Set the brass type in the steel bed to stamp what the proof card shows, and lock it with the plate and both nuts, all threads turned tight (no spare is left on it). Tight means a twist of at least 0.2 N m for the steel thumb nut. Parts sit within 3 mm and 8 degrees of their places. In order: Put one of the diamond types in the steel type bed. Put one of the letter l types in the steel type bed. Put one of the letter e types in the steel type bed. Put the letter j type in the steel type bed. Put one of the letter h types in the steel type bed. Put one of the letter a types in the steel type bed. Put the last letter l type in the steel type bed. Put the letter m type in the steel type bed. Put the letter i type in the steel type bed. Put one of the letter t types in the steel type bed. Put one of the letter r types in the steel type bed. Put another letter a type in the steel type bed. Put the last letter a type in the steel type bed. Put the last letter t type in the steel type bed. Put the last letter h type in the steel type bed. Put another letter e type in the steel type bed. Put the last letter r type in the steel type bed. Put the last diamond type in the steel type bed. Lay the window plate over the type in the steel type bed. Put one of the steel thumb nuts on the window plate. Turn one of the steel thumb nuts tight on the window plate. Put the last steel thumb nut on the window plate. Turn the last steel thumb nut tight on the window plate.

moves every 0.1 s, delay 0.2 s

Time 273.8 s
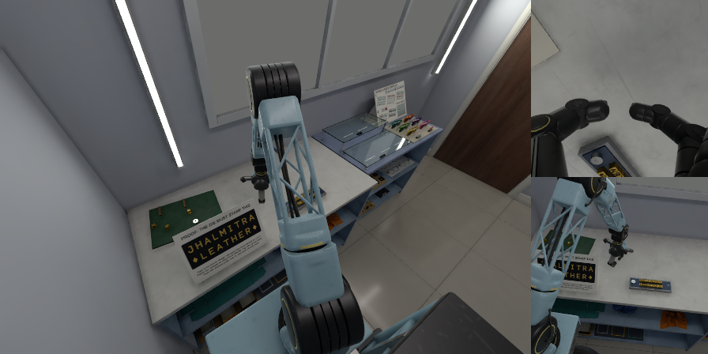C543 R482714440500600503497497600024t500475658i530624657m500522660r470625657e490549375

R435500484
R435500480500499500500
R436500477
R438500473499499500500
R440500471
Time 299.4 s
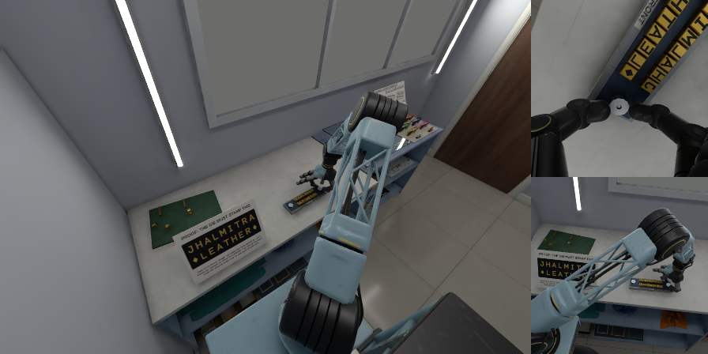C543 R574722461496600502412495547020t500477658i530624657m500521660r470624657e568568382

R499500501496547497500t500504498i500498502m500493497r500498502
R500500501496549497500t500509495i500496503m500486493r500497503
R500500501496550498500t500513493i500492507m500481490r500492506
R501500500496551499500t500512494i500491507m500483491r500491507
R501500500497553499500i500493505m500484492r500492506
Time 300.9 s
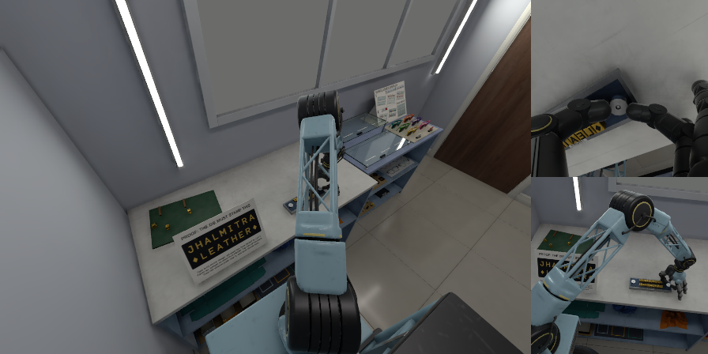C543 R575722461494600502597506477017t500478659i530602674m500518659r470598675e530571394

R498501499498544497500i500498501
R498501499497542496500i500497501m500494498r500499500
R499502499496541497500i500498501
R499502499497531498500t500503498m500496498
R499501499499511499500t500501500i500502499m500499500r500501500
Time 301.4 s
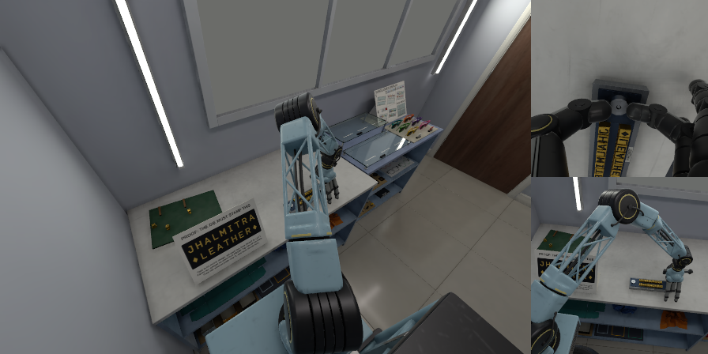C543 R575721461500600500549501413017t500478658i530597675m500519660r470594676e515577397

R500501499500489500500t500499501i500502499m500500499
R500501499502470501500m500501500
R501501499503460502500t500498500m500502500
R501501499502457503500t500498500m500502500
R501501500502456504500t500498500
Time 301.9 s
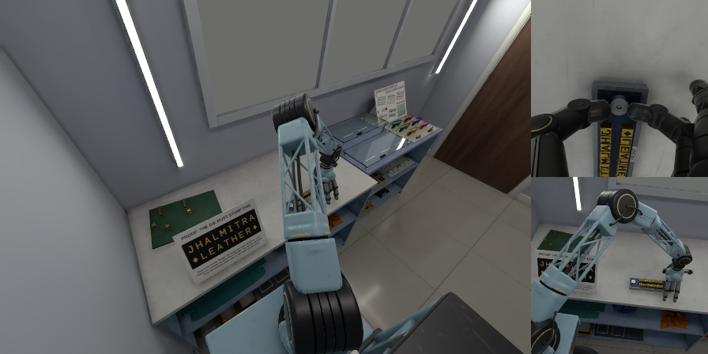C543 R574722461499600501562501422019t500477659i530599675m500520660r470596676e516576397

R501500501501454503500
R501498501501452502500
R500499501500450501500
R501500501500448501500i500511493r500513493
R500500501500447501500t500501499i500516490r500520488
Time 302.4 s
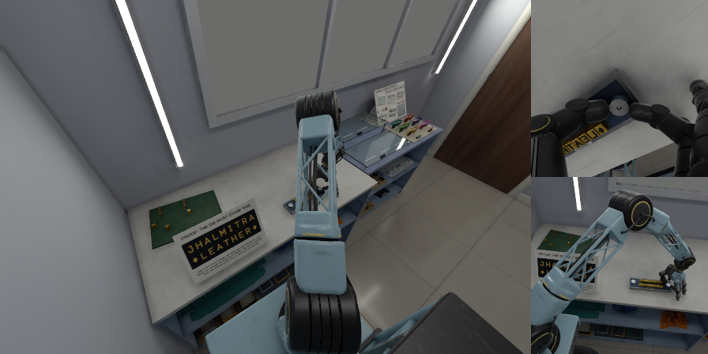C543 R575722461494600500600506507023t500475659i530599675m500521660r470596676e534571394

R499499501500446500500i500516490r500520487
R499499500500446500500i500514490r500515489
R499500500500447500500i500510492r500511491
R500500500500447500500i500507494
R499500500501447500500i500504496r500505496
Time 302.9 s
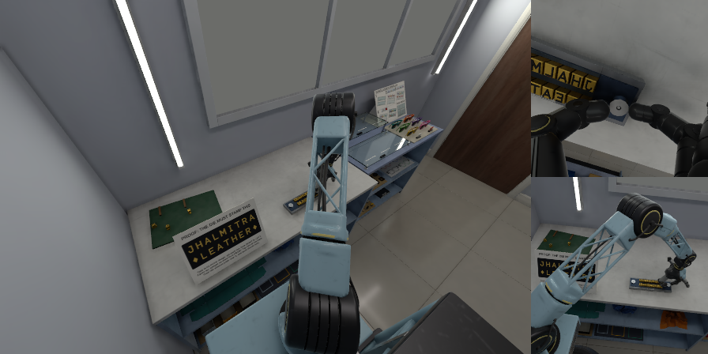C543 R575722461497600495556506583022t500476658i530619662m500521660r470618662e542571392

R499499500503447500500
R499499499504448501500
R500500499504450502500i500501499
R500500499504451503500
R500500499503453503500
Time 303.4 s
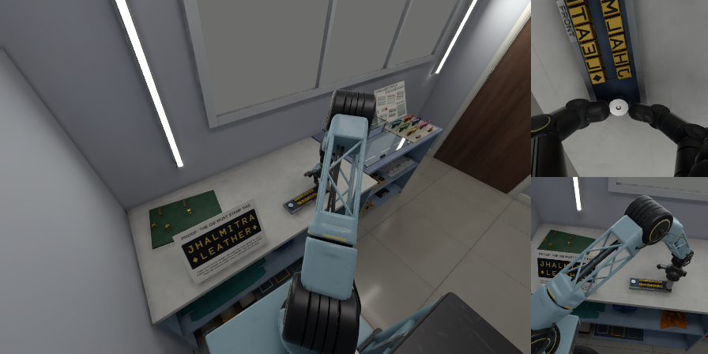C543 R574722461501600498461502592022t500476658i530624657m500521660r470625657e552568388

R501499500503456503500t500501500m500499500
R500500500m500500501
R500500500500500501500t500504498i500498502m500494497r500497502
R498500500499524499500t500501500i500501500m500499500r500500499
R499500500498541497500m500498500r500501499
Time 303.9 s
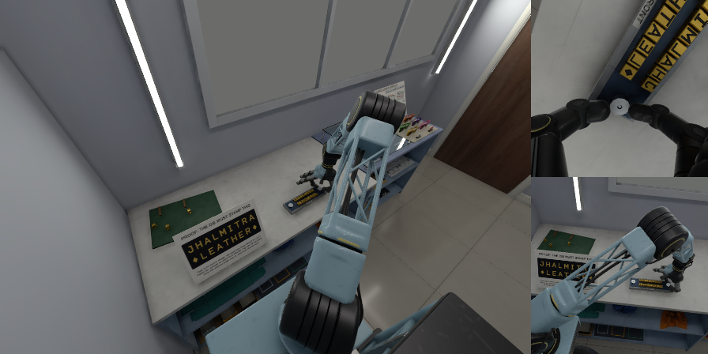C543 R574722461496600502412496548021t500477658i530624657m500521660r470625657e566568383

R499500501496549497500t500506497i500496503m500490496r500497503
R500500501495551497500t500510495i500493506m500484492
R501501501496552498500i500493506m500486493r500493506
R501501500496553499500t500512494i500492506m500484492r500492506
R501501500497553500500i500492506r500492506
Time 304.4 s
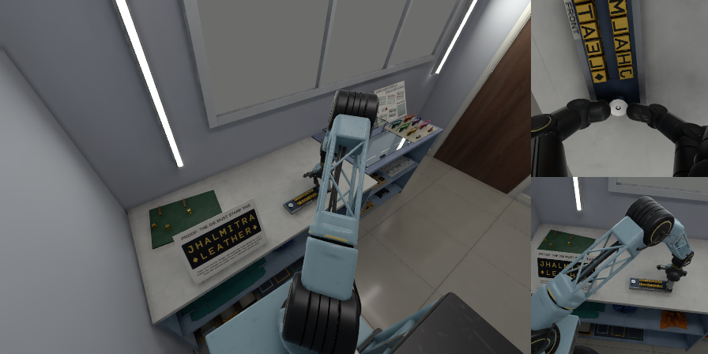C543 R574722461500600497482503598018t500477658i530619662m500518659r470620661e550569389

R501501499498553499500t500511494i500492506m500485493r500492506
R501501499499553499500t500510495i500492505m500487495r500492505
R501501499500554500500t500509495i500492505m500489495r500492505
R501501498500554500500t500508496i500492505m500490496r500492505
R500501498499553500500i500492504r500492505
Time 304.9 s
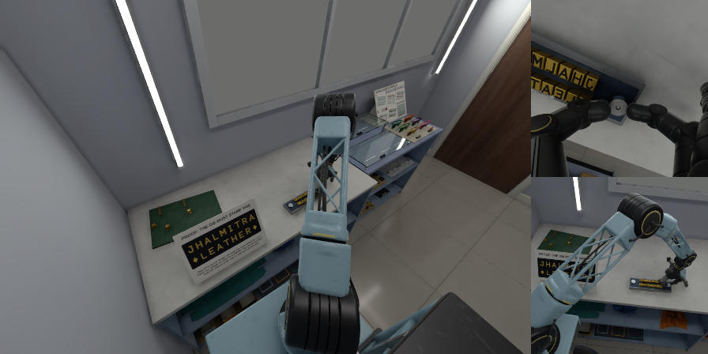C543 R575722461495600496574506567018t500477659i530607670m500518659r470608670e541571393

R500501498499553500500t500507496i500494503m500491497r500492504
R499501498500553499500i500496502
R499501498500551499500i500495502m500492497r500496502
R499501498499548499500r500496501
R499501498498545498500r500497501
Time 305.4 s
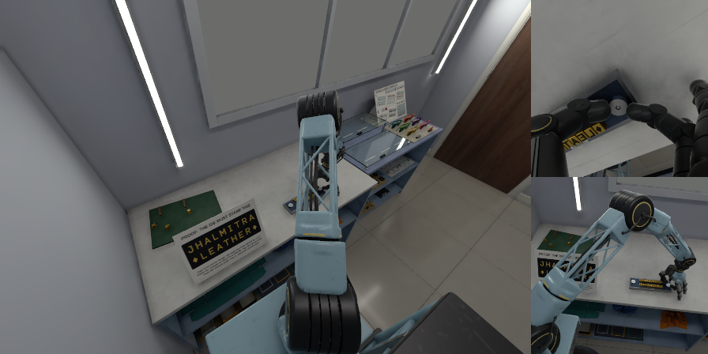C543 R575722461494600502598506484018t500477659i530599675m500519659r470598675e532571394

R498501499497543497500m500493497
R498501499496542497500
R498501499496542497500m500492497
R498501499497532497500
R499501499498515498500m500491496
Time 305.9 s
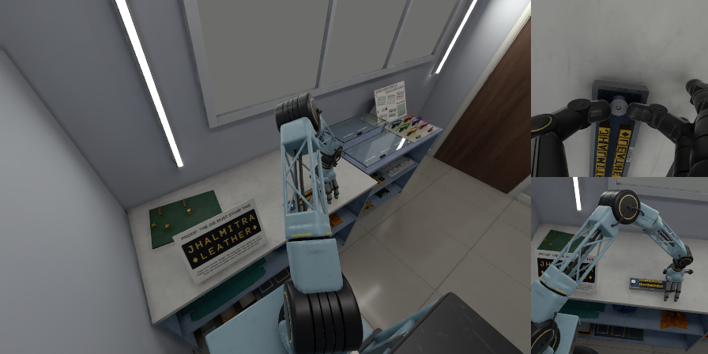C543 R575722461499600501554501416018t500478658i530595676m500519660r470595676e518576397

hold
R499501498500500500500
hold
hold
R500500500500500500500
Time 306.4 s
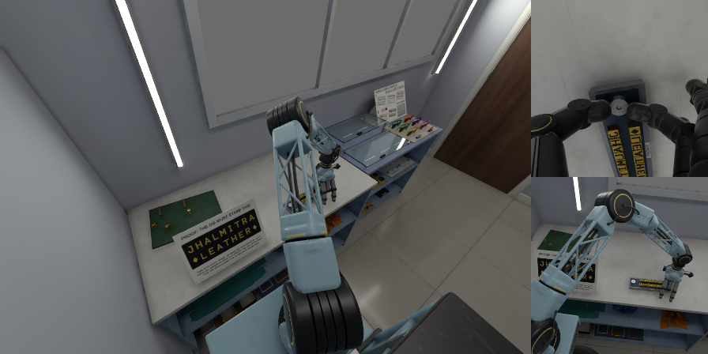C543 R575722461501600499533499406018t500478658i530595676m500519660r470595676e512579398

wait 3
R499500499500494500500t500504498m500494497
R499501499501487501500t500501500m500499500
R500501499502475502500t500499500m500501500
R500501499502464502500
R501501499503458503500t500498500m500502500
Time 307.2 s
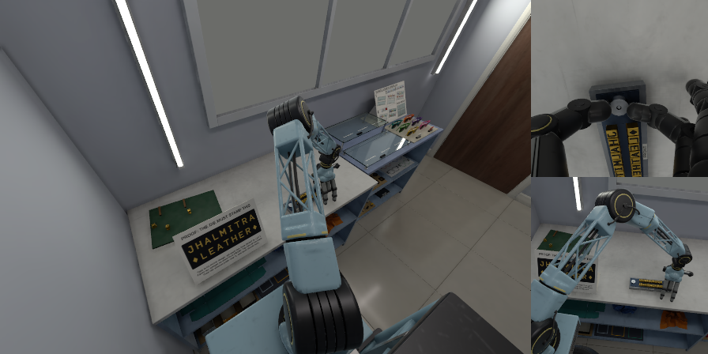C543 R575722461500600500546500411018t500478658i530595676m500519660r470595676e516577397

R501500500503456503500
R501499500502455503500
R500499501501453502500
R500499501500451502500i500512494m500501500r500512494
R501500501500449501500i500520489r500517491
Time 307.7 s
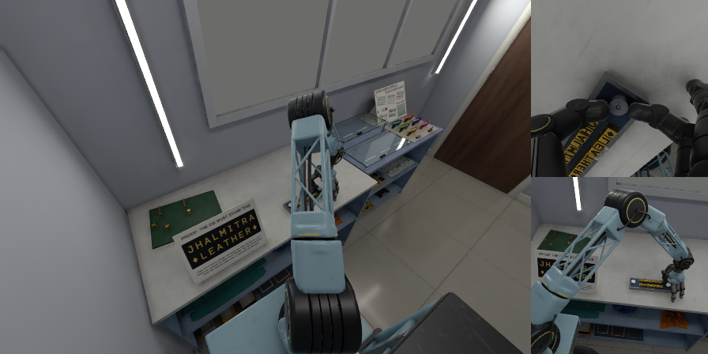C543 R574722461495600502593505463022t500476658i530595676m500521660r470595676e528572395

R500500501500447500500i500520488r500517490
R500500501500447500500i500516489r500515490
R500499501500447500500t500501500i500511491r500513491
R499500500500447500500i500508494r500510492
R499500500500446500500r500506495
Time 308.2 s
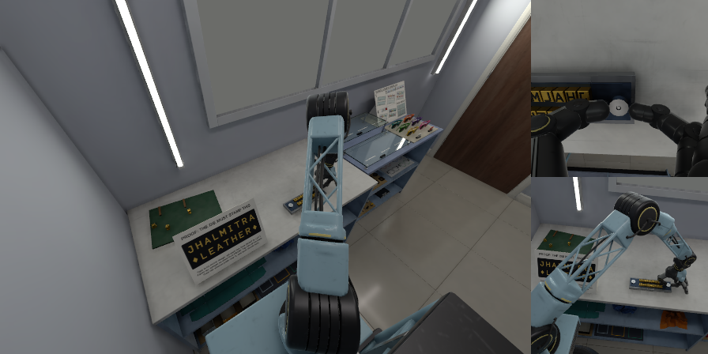C543 R575722461495600497583506556023t500476658i530616664m500522660r470613666e539571393

R499500500500446500500i500503498r500502498
R499499500502447500500r500505496
R499499500503448501500
R500499499504449501500r500503497
R500501499504451502500
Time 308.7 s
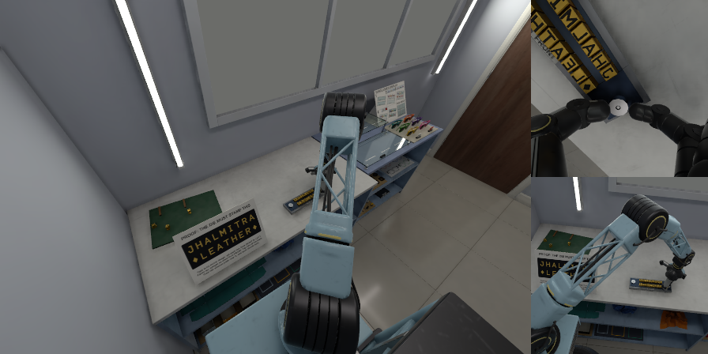C543 R574722461500600496487504599022t500476658i530624658m500522660r470623659e551569389

R500500499504452503500i500502498
R500500499503453504500
R501500500502467503500t500503500m500497500
R500500500501490501500t500502499i500501499m500496499r500499501
R499500500500515499500t500508496i500499501m500488494r500494505
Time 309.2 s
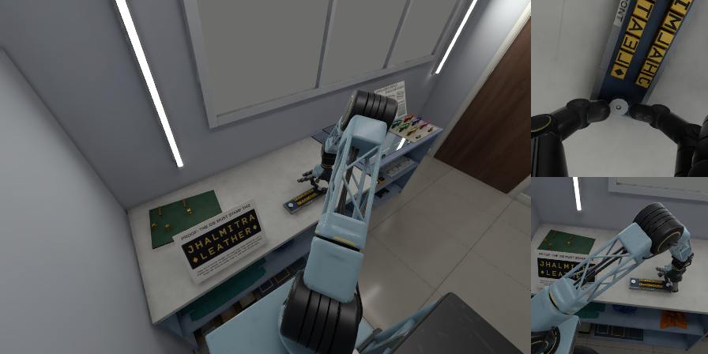C543 R574722461497600502414496551022t500476658i530623659m500522660r470625657e567568383

R499500500498535498500t500508496i500496503m500487494r500493506
R499500500496547497500i500495504m500489494r500492506
R499500501496551497500i500495504m500488494r500492506
R499500501496552497500t500509495i500492506m500487494r500492506
R500500500496553499500t500510495i500492506m500486494r500492505
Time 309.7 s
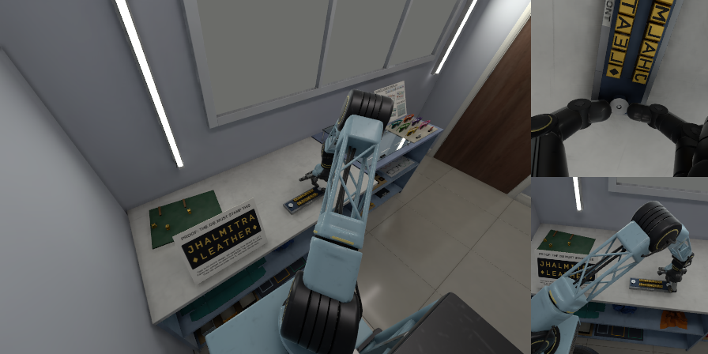C543 R574722461500600499447500585018t500478658i530618663m500519659r470617663e555568387

R500501500496553500500t500511494i500493505m500485493r500492505
R500501500498554500500i500494504m500486494r500492505
R500501500499554499500t500509495i500495503m500488495r500492505
R500501499499554499500i500495503m500489496r500492505
R500501499499553500500t500508495i500495503m500491496r500493503
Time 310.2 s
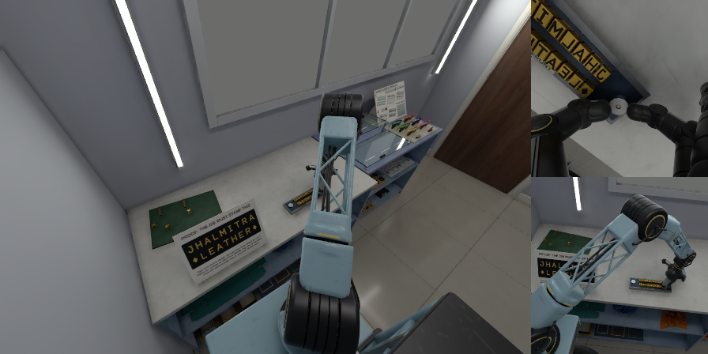C543 R574722461497600495543506590018t500478659i530608670m500519659r470605671e543571392

R500501499500553500500i500495503m500491497r500495502
R500501499500554499500r500497501
R500501499499553499500m500492497r500498501
R499501500499552500500r500498501
R499501500500550499500
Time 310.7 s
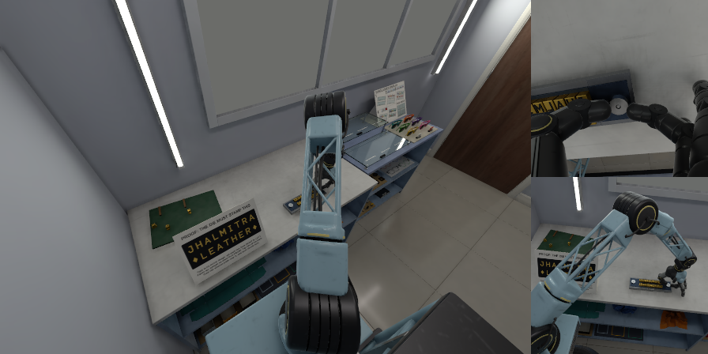C543 R575722461494600500599506511018t500478659i530602674m500519659r470597675e533571394

R499501500499547497500
R499501500498544497500
R499501500497542497500
R500501500496542497500i500499500m500490496
R500501500497537497500t500506497m500493497
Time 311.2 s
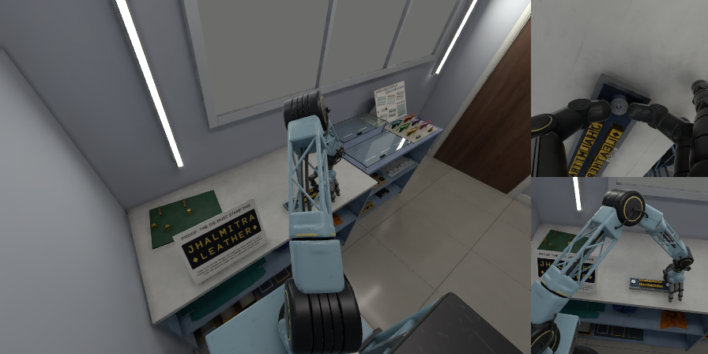C543 R575722461497600502576504435018t500478658i530601674m500519659r470595676e522574396

R500501499499517498500t500502499i500501500m500498499
R501501499500494500500t500499501m500500499
R501501499501475502500t500499500
R501501499502463502500t500498500m500501500
R502500499503457503500i500499500m500502500
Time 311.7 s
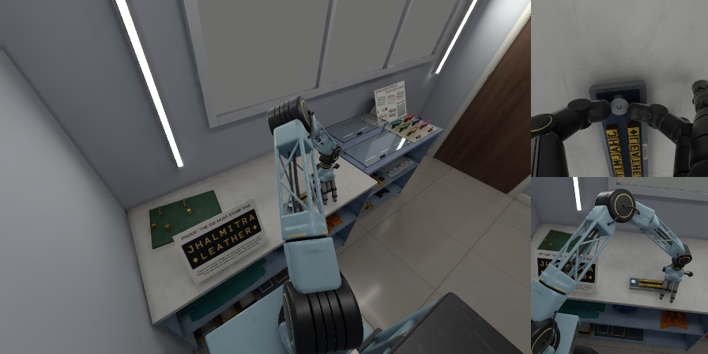C543 R574722461500600500546500411018t500478658i530603674m500519659r470595676e516577397

R501499500503455503500m500501500
R501499500502455503500t500499500
R500499501501453502500i500503498r500504498
R500499501500450501500i500513492m500500501r500516492
R500500501500449501500i500517488m500501501r500517491
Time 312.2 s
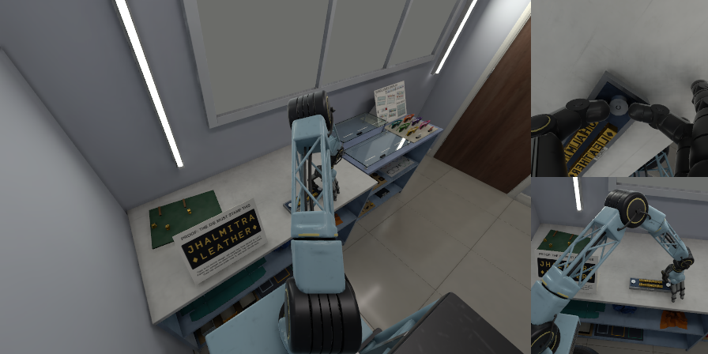C543 R574722461495600502593505465021t500476658i530601674m500521659r470595676e528572395

R500500501500448501500i500517488r500519487
R500500501500447500500t500501500r500512491
R500500501500446500500i500507494r500512491
R499500500500446500500i500504496r500508494
R500499500500447500500
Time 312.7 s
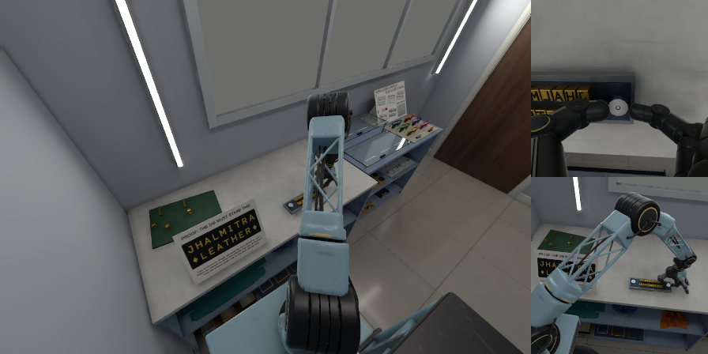C543 R574722461496600496575506565022t500476658i530621660m500521660r470618662e541571392

R499499500500447500500
R499500500502447500500
R499500500503447501500
R500499499504449502500
R500500499504451502500r500500499
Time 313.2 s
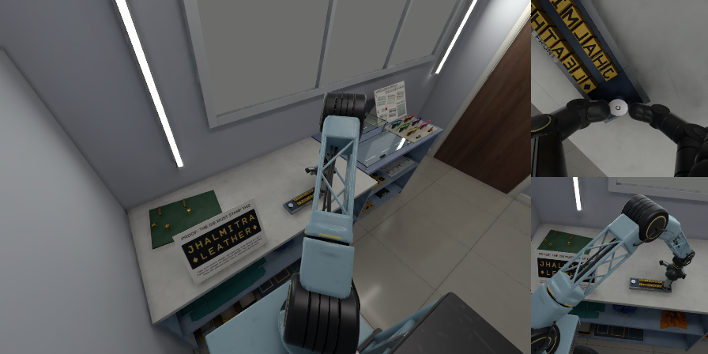C543 R574722461501600496485504599022t500476658i530624657m500522660r470624657e551569389

R500500499504453503500
R500500499503454504500r500501499
R501500500503466503500
R500500500501484501500r500503497
Rr500504496
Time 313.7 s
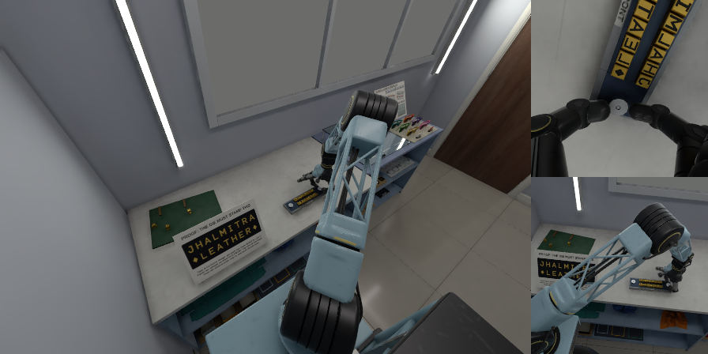C543 R574722461497600501417497555022t500476658i530624657m500522660r470620661e565568384

hold
Rr500504496
R501500500500504500500m500497500
R500500500500509500500t500505498i500498502m500493497r500502498
R500500500499521499500t500502500i500501500m500499500r500504496
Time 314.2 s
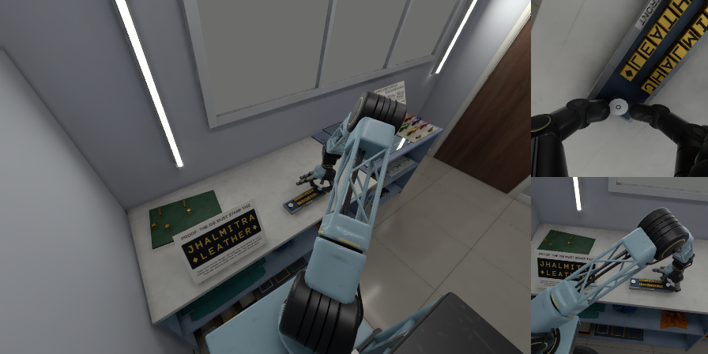C543 R574722461496600502410496543022t500476658i530624657m500522660r470621660e567569383

R499500500498536498500t500502499i500500501m500497499r500504496
R499500500497546497500t500506497i500495504m500489495r500501499
R499500501496550497500t500511494i500493506m500482491r500498502
R500500501495552498500i500491508m500482490r500494504
R500500500495553499500i500494505m500483491r500494505
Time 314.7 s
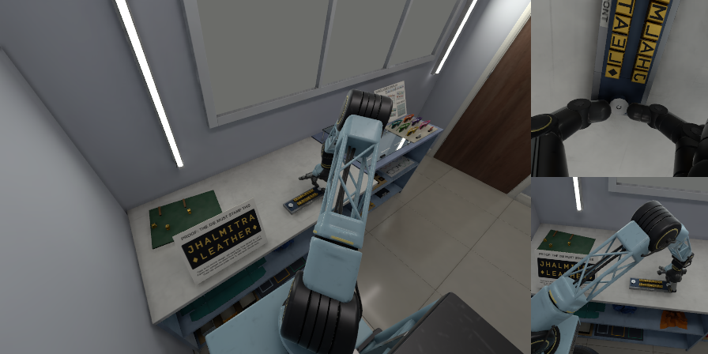C543 R574722461499600500441499581018t500477658i530623659m500519659r470619662e558568386

R501500500496553499500t500510494i500495504m500486493r500493505
R501500499498553499500t500509495i500495503m500487495r500492505
R500500499499553499500t500508496i500496503m500489496
R500500499500553500500i500497502m500490496r500494503
R500501499500553500500t500506496i500496503m500492497r500494503
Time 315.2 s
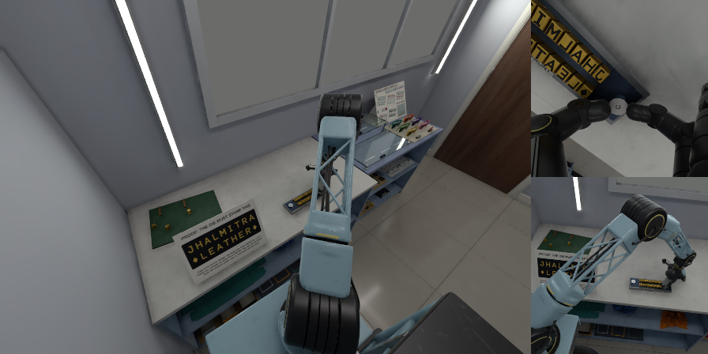C543 R575722461497600495545506589018t500477659i530609669m500518659r470608670e543571392

R500501499499554499500i500498501m500493497r500493504
R500500499499554499500m500494498r500493503
R499500499500553500500i500501499r500495503
R500500499500551500500i500498501r500496502
R500501499499549499500i500496502m500493497r500497501
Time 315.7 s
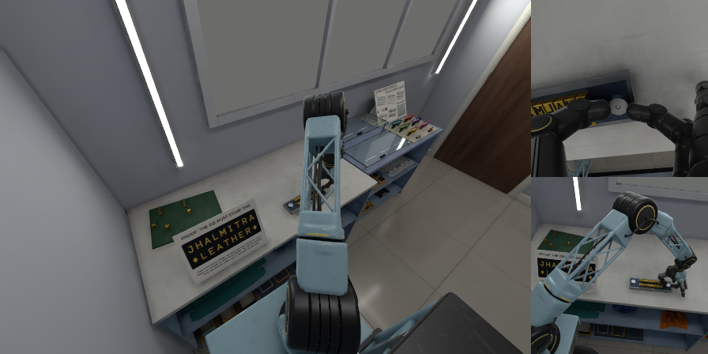C543 R575722461494600499598506519018t500477659i530606671m500518659r470599674e535571394

R499501499498546497500
R499501499498544497500i500496502
R499501500497542497500t500507496i500496502m500492497
R499501499496542497500i500496502m500490496
R500501499497532497500t500505497i500498501m500493497
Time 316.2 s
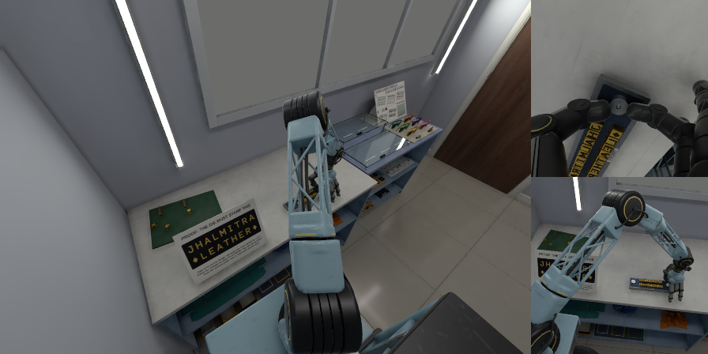C543 R575722461497600502575504434018t500477658i530602673m500519660r470594676e522574396

R500501499500502499500t500501500i500502499m500498499
R501501499502474501500t500499500m500500499
R501501499502460503500m500501499
R501500500502456503500t500499500m500502500
R501499500502455503500t500498500
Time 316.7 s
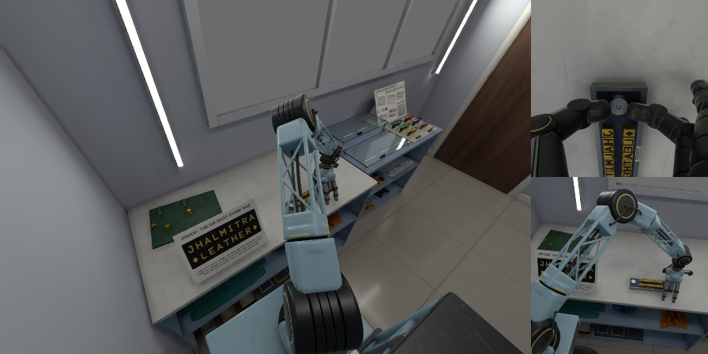C543 R574722461499600501562502422018t500477658i530601674m500518659r470594676e520575397

R501499500502453503500
R501499501501452502500t500499500i500509495m500501500r500511494
R501499501500450501500i500515490r500520489
R500500501500448500500t500501500i500514490m500501501r500520488
R500500501500448500500i500511492r500515490
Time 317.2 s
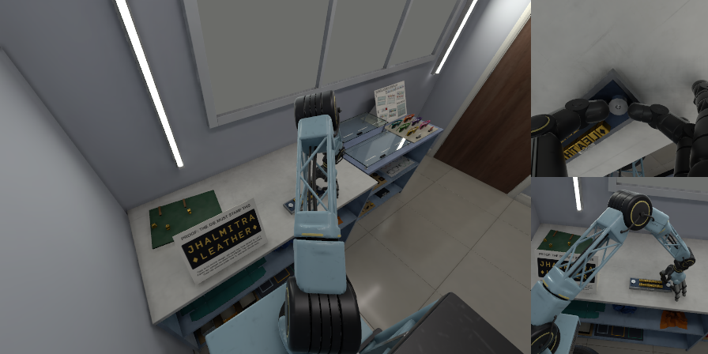C543 R575722461494600501599506489022t500475658i530603673m500520659r470596675e532572394

R499500501500448501500i500510492r500512491
R499500501500447501500i500507494
R499500500500446500500i500504496m500499500r500507495
R499499500500458500500t500504500m500496500
R500499500500477500500t500505500m500495500
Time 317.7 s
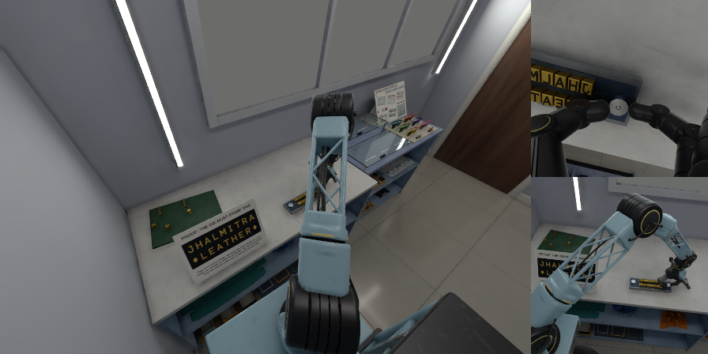C543 R574722461496600495556506583022t500476658i530621660m500521660r470622659e544571392

R501499500500492500500t500505500m500495500
R500500500t500503498i500504497m500494497r500500499
R500501500500500500500t500510493i500501499m500484490r500498502
Rt500516490i500496503m500474483r500495504
R500500500t500518489i500492506m500473482r500493506
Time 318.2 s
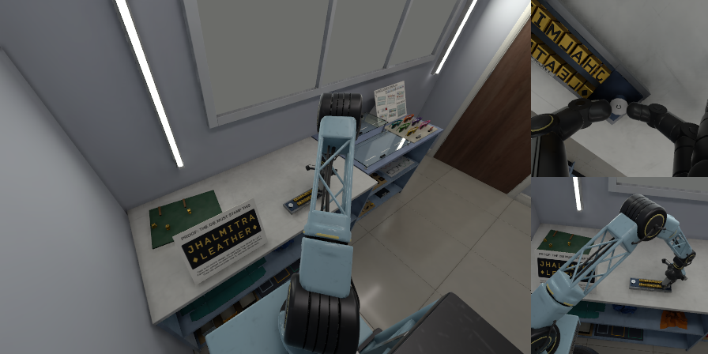C543 R574722461498600494527506596017t500478659i530622660m500519661r470622660e546570391

R500500500500508500500t500519489i500492506m500471482r500492506
R500500500500521500500i500492506r500494504
R500500500500529500500i500492505r500495503
R500500500500531500500t500519488i500492505r500494504
R500500499500532500500i500492505r500493504
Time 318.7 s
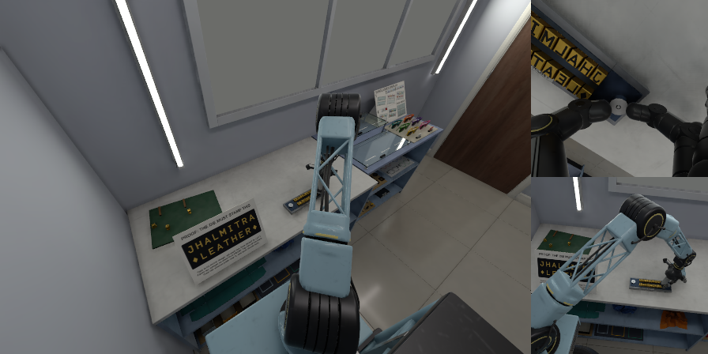C543 R574722461497600494540506591017t500478659i530613666m500518661r470611668e544571392

R500500499500532500500i500492505r500493504
R500500499500531499500i500492504
R500500499500530499500r500496502
R500500499500531500500i500496502r500496502
R500500499500531500500i500496502r500496502
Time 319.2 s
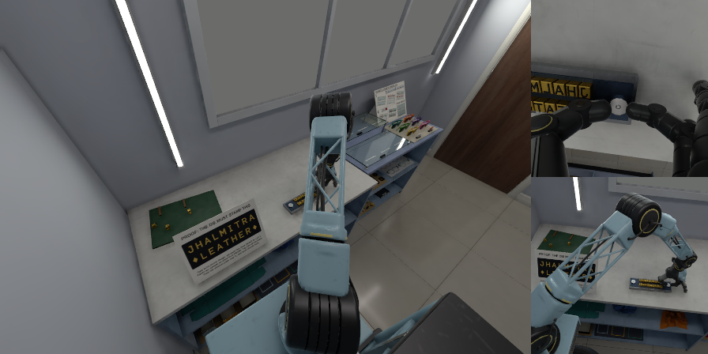C543 R574722461494600497585507553017t500478659i530601674m500518661r470603673e539571393

R500500499500531499500
R500500499500531499500r500497501
R500500499500531500500
R500500499500531500500
R500500499499531499500r500498501
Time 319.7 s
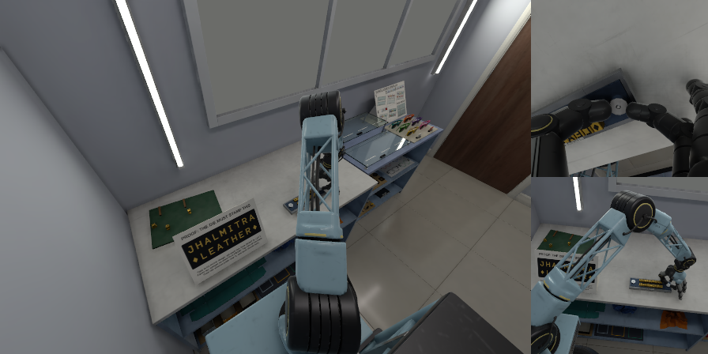C543 R575722461494600501599506492017t500478659i530595676m500518661r470597676e532571394

R499500499499531498500
R499501500499526498500
R500500500500500500500
hold
hold
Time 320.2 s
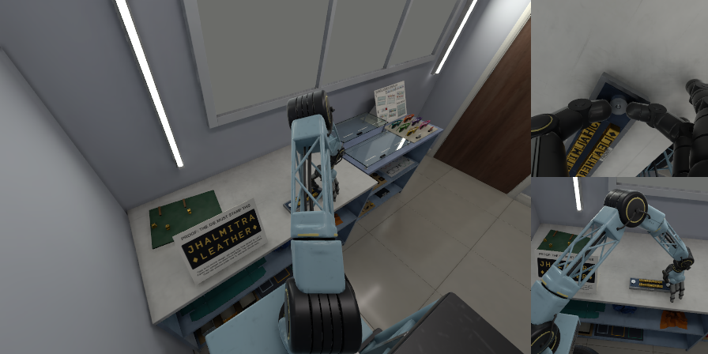C543 R575722461496600503584505446017t500478659i530595676m500518661r470595676e526573395

hold
hold
R500500499500500500500
R499500499500505499500
R499500499499511499500
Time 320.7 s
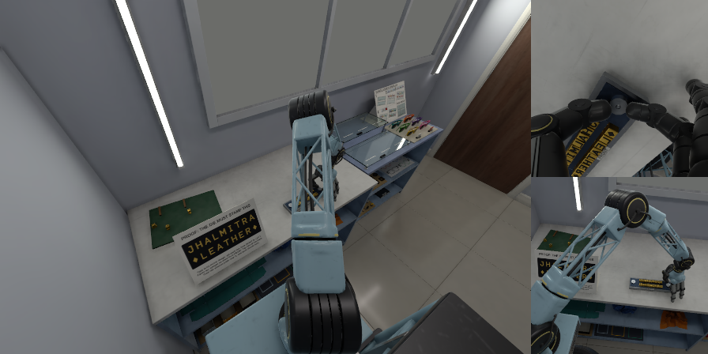C543 R575722461495600503588506453017t500478659i530595676m500518661r470595677e527572395

R499500499499513499500
R499500500499513499500
R499500500499509499500
hold
R500501500500502500500
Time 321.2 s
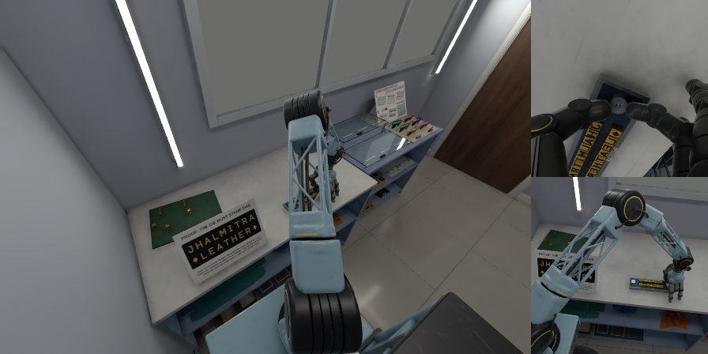C543 R575722461497600502578504438017t500478659i530595676m500518661r470595677e523573396

hold
Rt500515490m500478487
Rt500506497m500492496
Rt500499500m500500501
Rm500501500
Rt500499500
Rt500498500m500502500
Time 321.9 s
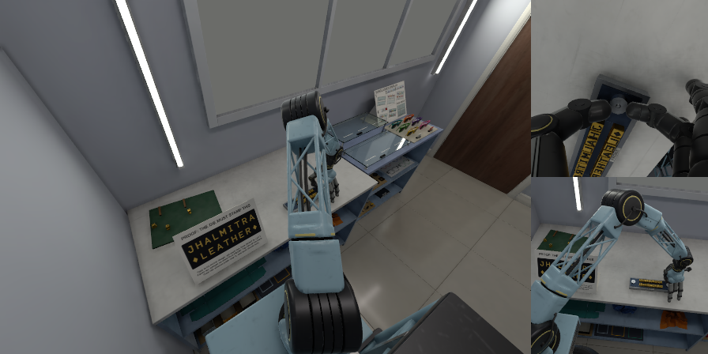C543 R575722461497600502577503437018t500477659i530595676m500518661r470595677e522573396

Rt500496500m500504500
Rt500495500i500510495m500507500r500510495
Rt500497499i500517491m500505500r500517491
Rt500499499i500517490m500502500r500519489
R500498500t500501499i500515490m500500499r500516489
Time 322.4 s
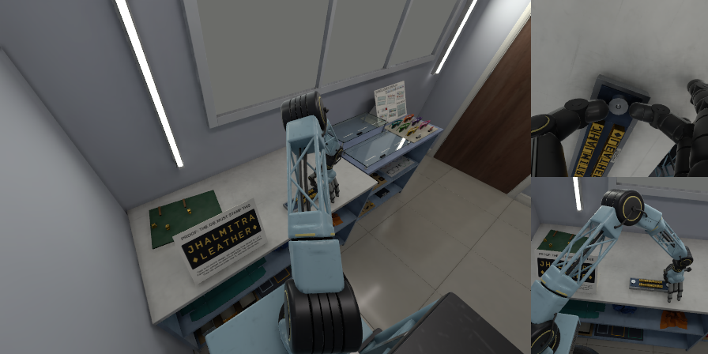C543 R575722461497600502577503436026t500473659i530600674m500523661r470599674e522574396

R500494500i500512491m500499499r500512491
R500488500i500511491r500510492
R500482500r500507494
R500477499t500498500i500504496m500502500
R503471496t500495500m500505500
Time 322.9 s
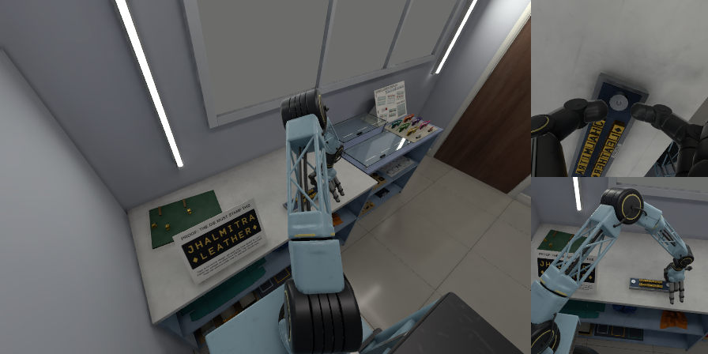C543 R574717461497600502577504436027t500474658i530622659m500524660r470623659e522571394

R505464492499499499500t500491500m500509500
R508452488498499498500t500490501i500501499m500510501
R509444486498499498500
R507456490m500504501
R505477494499500499500
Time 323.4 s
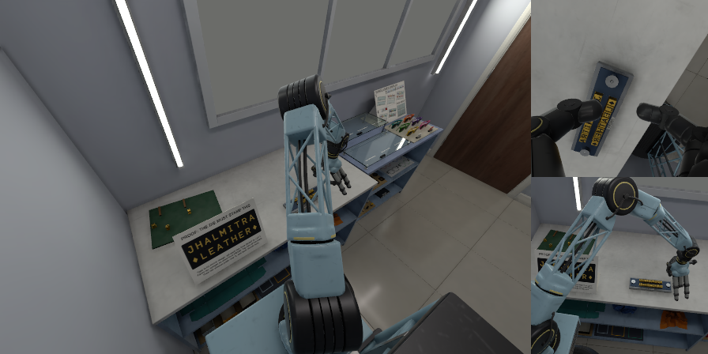C543 R577696456499600501578501437046t500464659i530624657m500534661r470624657e519556386

R502493498
hold
hold
hold
hold
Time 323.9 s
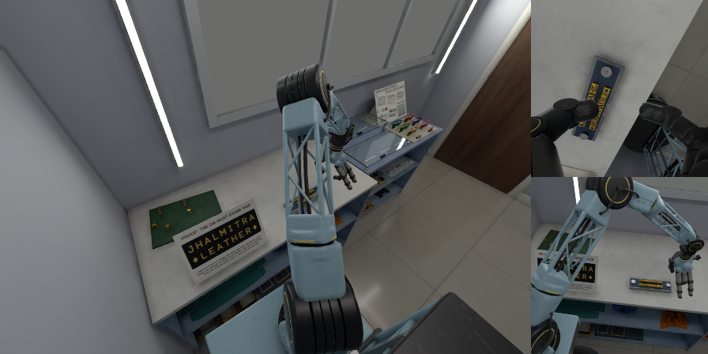C543 R579689454500600500578500437049t500462659i530624657m500535661r470624657e518553383

hold
hold
hold
hold
hold
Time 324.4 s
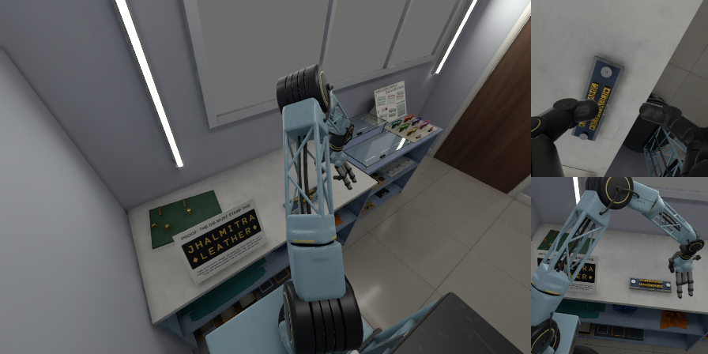C543 R579689454500600500578500437049t500462659i530624657m500535661r470624657e518553383

hold
hold
hold
